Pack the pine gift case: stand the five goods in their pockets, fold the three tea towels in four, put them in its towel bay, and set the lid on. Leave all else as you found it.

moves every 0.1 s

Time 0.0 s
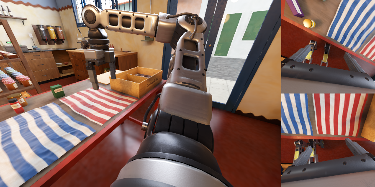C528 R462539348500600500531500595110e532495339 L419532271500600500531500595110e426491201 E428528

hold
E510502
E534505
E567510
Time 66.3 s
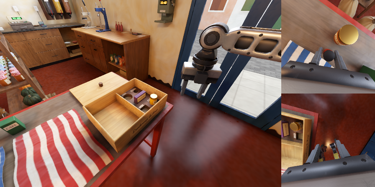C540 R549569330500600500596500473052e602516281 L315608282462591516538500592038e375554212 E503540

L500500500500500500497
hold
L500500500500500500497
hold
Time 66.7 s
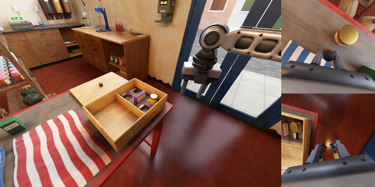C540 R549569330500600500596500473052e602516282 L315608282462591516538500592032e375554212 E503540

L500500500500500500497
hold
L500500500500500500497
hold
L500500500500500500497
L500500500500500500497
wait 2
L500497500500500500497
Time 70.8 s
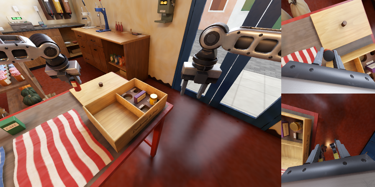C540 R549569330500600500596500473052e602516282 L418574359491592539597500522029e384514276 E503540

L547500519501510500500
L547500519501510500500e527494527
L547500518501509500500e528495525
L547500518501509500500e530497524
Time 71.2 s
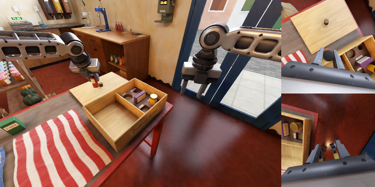C540 R549569330500600500596500473052e602516282 L439574367496591541600500508029e395512287 E503540

L547500518500510500500e531500523
L547500519501510500500e532500521
L547500518501510500500
L547500518501510500500
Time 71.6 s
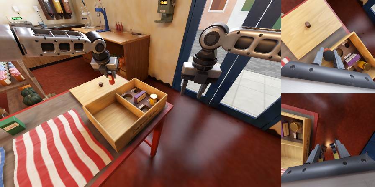C540 R549570330500600500596500473052e602516282 L459574375502591541600501493029e410512297 E503540

L547500518501510500500
L545501518501510500500
L544501518501509500500
L539505515501508500500e539508510
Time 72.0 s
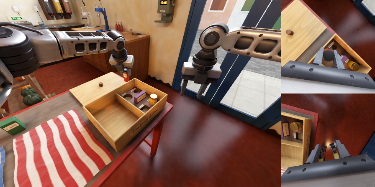C540 R549570329500600500596500473052e602516281 L479575383508591541598501479029e427517304 E503540

L533509512500507500500
L525513510501505499500
L519517508501504499500
L511520505
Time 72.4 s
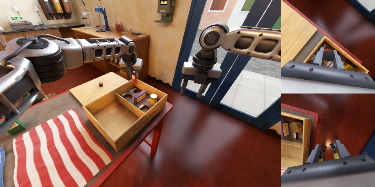C540 R549569329500600500596500473052e602516281 L489581387512591541596500471029e440522307 E503540

L506523502500501500500
L502524501
L500523500
L499519500
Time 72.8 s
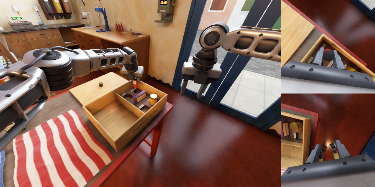C540 R549569329500600500596500473052e602516281 L490591387512591540596500471029e443529307 E503540

L500516500
L500514500
L500511500
L500507500
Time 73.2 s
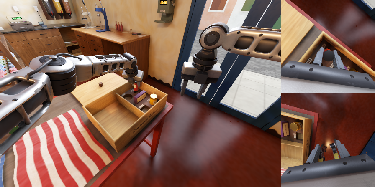C540 R549569329500600500596500473052e602516281 L490597387512591541596501471029e443532307 E503540

L500504500
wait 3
L500500500
hold
L500502499
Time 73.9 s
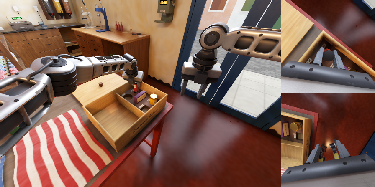C540 R549569329500600500596500473052e602516281 L490598387512591541596500471029e444533307 E503540

L500503499
L499505499
L499506499
L499507499
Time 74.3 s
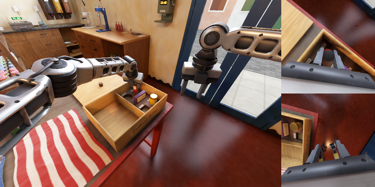C540 R549569329500600500596500473052e602516281 L490601387512591541596500471029e443534307 E503540

L500508500
L500508500
L500507500e504501501
L500506500
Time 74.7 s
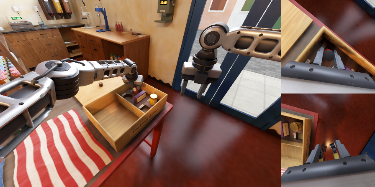C540 R549569329500600500596500473052e602516281 L490604387512591541596501471029e444536307 E503540

L501505500
L500504500
L499502500
L500501500
hold
L500501500
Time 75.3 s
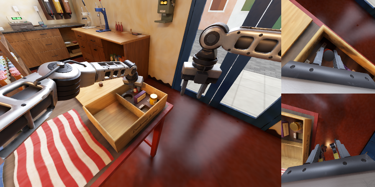C540 R549569330500600500596500473052e602516282 L490606387512591541596501471029e445537307 E503540

hold
L500501500500500500510
hold
hold
hold
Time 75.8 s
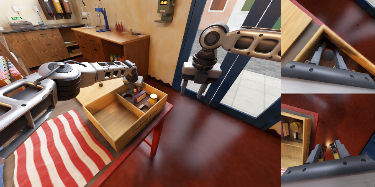C540 R549569329500600500596500473052e602516281 L490606387512591541596501471039e445537307 E503540

hold
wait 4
L500497500
L499494499
L499490498
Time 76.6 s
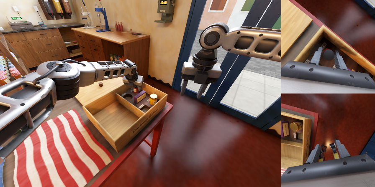C540 R549569330500600500596500473052e602516281 L490605387512591541596501471039e444536307 E503540

L499486497
L499480496
L499476496
L498473495
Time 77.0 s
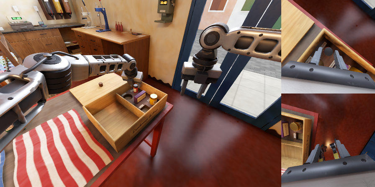C540 R549569330500600500596500473052e602516281 L489596385512591541596501471039e440530307 E503540

L495472493
L489475492500498500500e483480498
L484478490499496500503e480478495
L477483487498495500500
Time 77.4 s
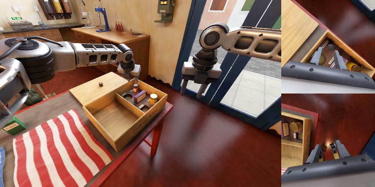C540 R549569329500600500596500473052e602516281 L485585382511591541597500474042e433521306 E503540

L470487485498494500504
L463492483499492500500
L458495481498491500500
L455496480498491500500e462490484
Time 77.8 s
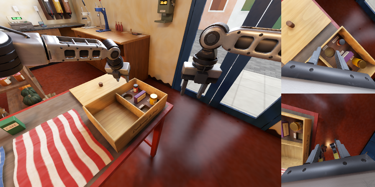C540 R549569330500600500596500473052e602516281 L470581374506592540599500485046e417516301 E503540

L454497480498490500506e464491482
L454498480498490500500e465493480
L454498479497490500503e466496478
L453498479497490500500e468497477
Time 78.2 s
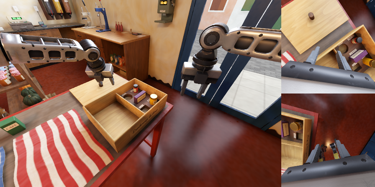C540 R549570330500600500596500473052e602516281 L449580365501593538600499500055e401513292 E503540

L453498480498490500503
L454497480498490500500
L454498479498490500503
L454498479497490500500
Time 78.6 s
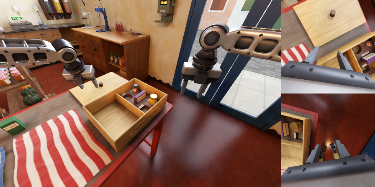C540 R549569330500600500596500473052e602516281 L429579356496594535599499515061e388514281 E503540

L454497480497490500503e477504472
L454497479498490500500e479504471
L454497479498489500503e480507470
L454498479498489500500e482510471
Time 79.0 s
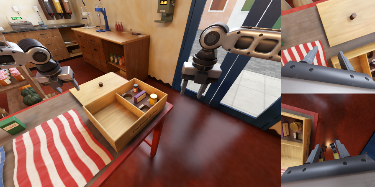C540 R549569330500600500596500473052e602516282 L408577347491595531595499531067e378516268 E503540

L454499479498490500503e484511471
L454499479498490500500e486512471
L454499478498490500500e488514472
L455500478498489500500e489515471
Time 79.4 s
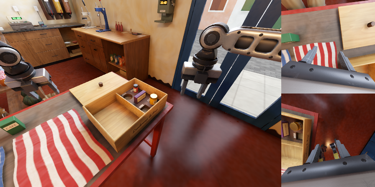C540 R549569329500600500596500473052e602516281 L388577337487596526589500545070e372522255 E503540

L455501477499489499504e492515473
L456503476499489499500
L456503476499489500500
L456503476499489500500
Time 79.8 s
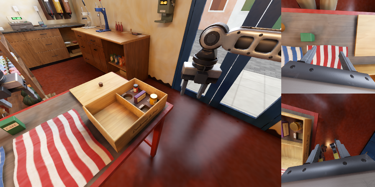C540 R549569330500600500596500473052e602516282 L371578328485596523582499558074e369529243 E503540

L456502476499489500504
L456503476499489499500
L456503476499489499500
L456503476499490500500
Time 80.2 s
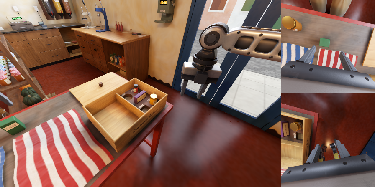C540 R549569330500600500596500473052e602516281 L349579316482597519570499572078e368535235 E503540

L456503476499490500504
L456503476499489500500
L456503476499489500500e500504498
L458504477499489499500e500503501
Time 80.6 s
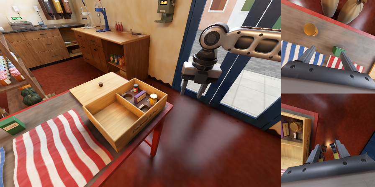C540 R549569330500600500596500473052e602516282 L330580305480597514557500582082e368537232 E503540

L461505479499490499500
L465508482499492500500
L470511486500493501503
L477513490500495501500
